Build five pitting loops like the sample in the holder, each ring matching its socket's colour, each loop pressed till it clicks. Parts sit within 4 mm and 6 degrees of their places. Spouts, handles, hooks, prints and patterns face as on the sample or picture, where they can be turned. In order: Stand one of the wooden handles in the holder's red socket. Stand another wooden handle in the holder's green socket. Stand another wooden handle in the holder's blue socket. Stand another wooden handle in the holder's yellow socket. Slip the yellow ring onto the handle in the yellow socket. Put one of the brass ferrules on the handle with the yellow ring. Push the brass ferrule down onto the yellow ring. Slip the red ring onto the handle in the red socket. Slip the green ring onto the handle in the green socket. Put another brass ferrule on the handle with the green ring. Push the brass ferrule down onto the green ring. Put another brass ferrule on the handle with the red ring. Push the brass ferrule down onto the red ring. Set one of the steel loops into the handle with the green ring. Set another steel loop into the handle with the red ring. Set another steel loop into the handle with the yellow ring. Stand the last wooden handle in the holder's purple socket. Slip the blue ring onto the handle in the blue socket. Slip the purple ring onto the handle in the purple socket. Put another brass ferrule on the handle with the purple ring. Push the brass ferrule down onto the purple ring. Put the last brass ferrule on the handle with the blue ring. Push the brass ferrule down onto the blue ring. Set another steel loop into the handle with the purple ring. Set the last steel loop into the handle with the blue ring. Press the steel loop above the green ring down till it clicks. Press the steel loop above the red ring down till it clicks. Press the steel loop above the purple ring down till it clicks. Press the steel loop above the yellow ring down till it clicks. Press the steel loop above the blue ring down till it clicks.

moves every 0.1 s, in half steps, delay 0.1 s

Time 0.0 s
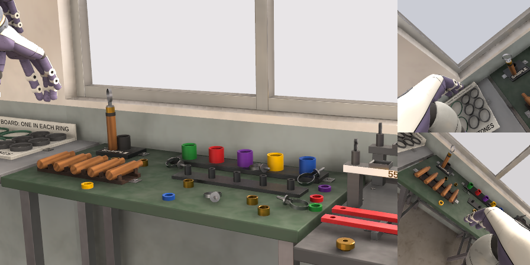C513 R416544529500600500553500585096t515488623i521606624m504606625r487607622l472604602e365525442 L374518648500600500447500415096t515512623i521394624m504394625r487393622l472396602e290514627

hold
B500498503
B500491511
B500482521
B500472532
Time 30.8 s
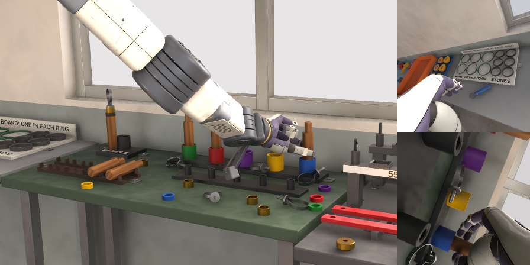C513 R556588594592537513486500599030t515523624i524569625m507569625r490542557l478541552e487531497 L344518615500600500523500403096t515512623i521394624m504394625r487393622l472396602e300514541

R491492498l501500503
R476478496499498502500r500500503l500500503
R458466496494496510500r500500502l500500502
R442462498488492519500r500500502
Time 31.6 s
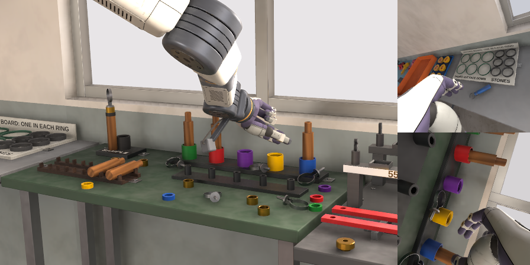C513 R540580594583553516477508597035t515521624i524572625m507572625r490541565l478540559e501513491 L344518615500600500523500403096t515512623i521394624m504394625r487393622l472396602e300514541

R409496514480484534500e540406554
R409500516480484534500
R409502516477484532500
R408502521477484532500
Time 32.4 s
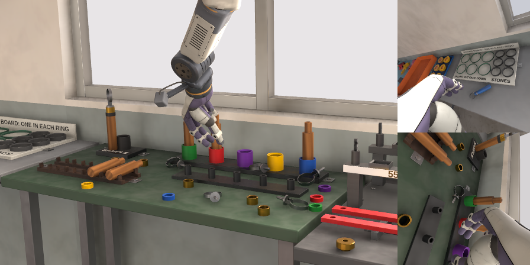C513 R502582600548587509450519585035t515521624i523572625m507572625r490541566l479540559e510484514 L344518616500600500523500403096t515512623i521394624m504394625r487393622l472396602e300514541

R410508518480484534500
R408508519480484534500
R408508519480484534500
R410508518479484532500
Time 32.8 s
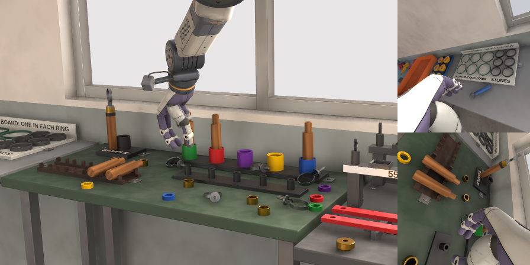C513 R484583604527596500438517576035t515521624i523572625m507572625r490541566l479540559e507493518 L344518615500600500523500403096t515512623i521394624m504394625r487393622l472396602e300514541

R410508518479484532500
R408508519479484532500
R410510518479484532500
R410512520479484532500
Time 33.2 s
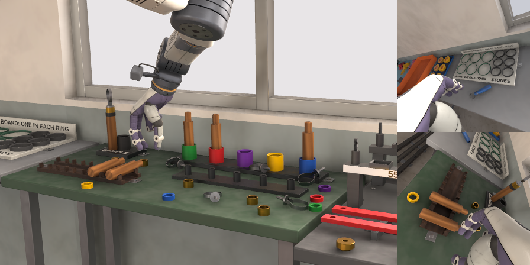C513 R465585607505599488426512566035t515521624i523572625m507572625r490541566l479540559e499507525 L344518615500600500523500403096t515512623i521394624m504394625r487393622l472396602e300514541

R416514519479484532500
R424516517482486527500
R437520514485490522500
R455522509490492517500
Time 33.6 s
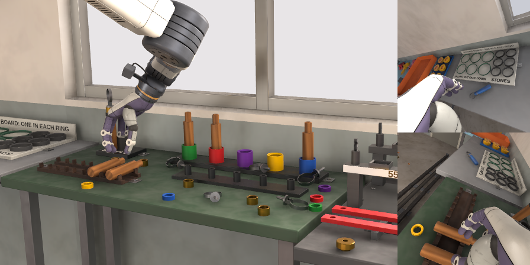C513 R447588610487595474418504556035t515521624i523572625m507572625r490541566l479540559e486518535 L344518616500600500523500403096t515512623i521394624m504394625r487393622l472396602e300514541

R472520505492494510500
R488512503497498505500
hold
R502500500
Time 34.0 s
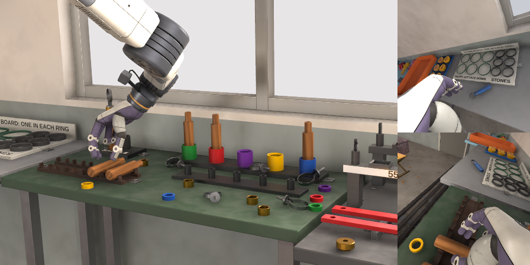C513 R440591611480592467415500553035t515521624i523572625m507572625r490541566l479540559e478522541 L344518616500600500523500403096t515512623i521394624m504394625r487393622l472396602e300514541

hold
R500502500
R500518500
R500534500t500505500i500496500m500495500
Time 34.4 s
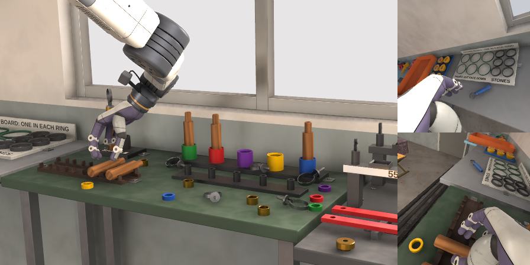C513 R440591611480592468415500553035t515521624i523572625m507572625r490541566l479540559e478522540 L344518615500600500523500403096t515512623i521394624m504394625r487393622l472396602e300514541

R498534500
R500522500t500505500i500496500m500495500
R500512500t500504500i500496500m500495500
Rt500504500i500496500m500495500
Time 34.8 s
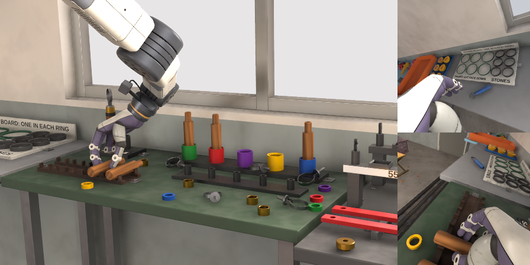C513 R440597612479592468415500553026t515526624i523568625m507567625r490541566l479540559e475524542 L344518616500600500523500403096t515512623i521394624m504394625r487393622l472396602e300514541

R500502500t500504500i500496500m500495500
Rt500499500i500496500m499500500
Rt500503499i500499500m500498499
Rt501509498i500498499m500495498r500500499l500500499
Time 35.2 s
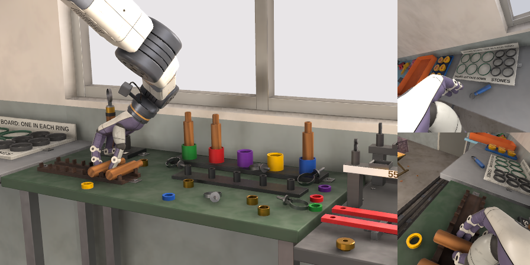C513 R440597611480592468415500553022t515527625i524564626m507564626r490541566l479540559e475524542 L344518615500600500523500403096t515512623i521394624m504394625r487393622l472396602e300514541

Rt501514496i499495498m500493497r500500497l500500497
R502490500501500498500t501515496i499494498m499492497
R502470500503502495500r500500497
R510450500507506488500i499494498r500500497l501501498
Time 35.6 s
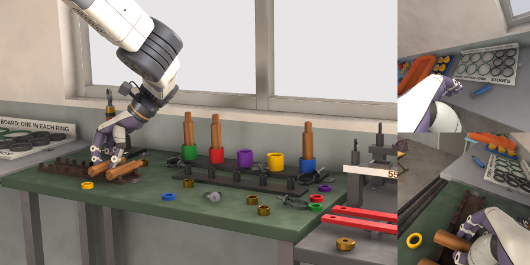C513 R440596611481593468415500553020t515529624i523564625m506564625r490541563l479540556e475524541 L344518616500600500523500403096t515512623i521394624m504394625r487393622l472396602e300514541

R522438497514510480500l501501498
R541438492516512473500r500500497l500501498
R560444491519514470500
R572458492519516470500r500501497l500500498
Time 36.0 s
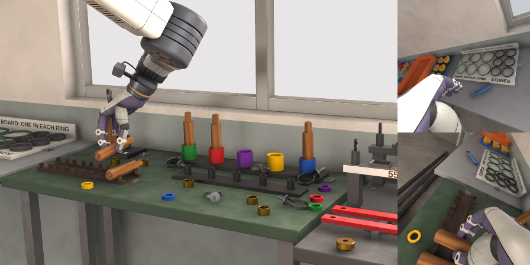C513 R447585611493597478420508559019t515529624i523564625m506563625r490541560l479541554e487518534 L344518615500600500523500403096t515512623i521394624m504394625r487393622l472396602e300514541

R577468493521516470500
R581476492521516470500l500501498
R582480492521516468500r499501498
R582484492519516468500
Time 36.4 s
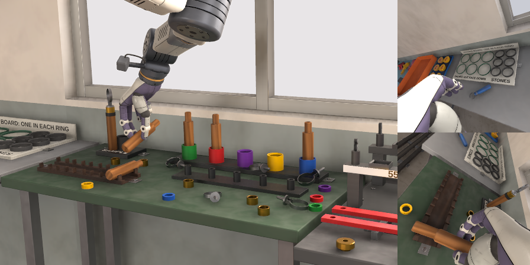C513 R463579610512599492430514570019t515529624i523564625m506563625r490541557l478541552e499506526 L344518616500600500523500403096t515512623i521394624m504394625r487393622l472396602e300514541

R582486492521516468500
R584488491521516468500
R584488491521516468500
R584488491521516468500
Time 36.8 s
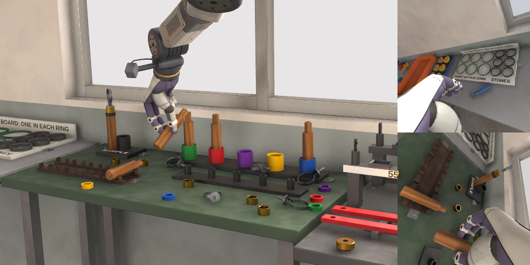C513 R481576609534594503442518579019t515529624i523564625m506563625r490542556l478542551e506494520 L344518615500600500523500403096t515512623i521394624m504394625r487393622l472396602e300514541

R582488492521514468500
R585488493521516468500
R583490494521516468500
R583490494519516468500
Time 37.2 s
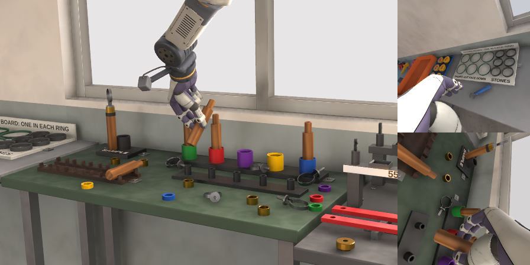C513 R498573607554583511455518587019t515529624i523564625m506563625r490542556l478542551e509484517 L344518615500600500523500403096t515512623i521394624m504394625r487393622l472396602e300514541

R585490493521516468500
R585490495521516468500e502500491
R585492493521516468500e500516490
R585496495520516466500e498536482
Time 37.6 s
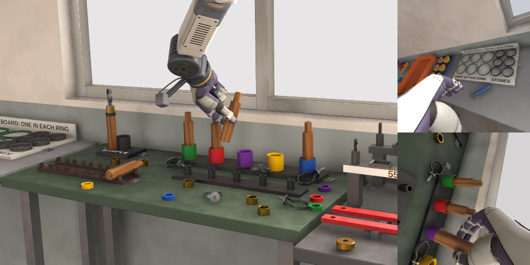C513 R516571606572568515468513594019t515529624i523564625m506563625r490542556l478542551e510482516 L344518615500600500523500403096t515512623i521394624m504394625r487393622l472396602e300514541

R585504493521516468500e494556475
R581512494521514468500t500514496r500501500e487572474
R571520495519514470500
R551532498515512478500
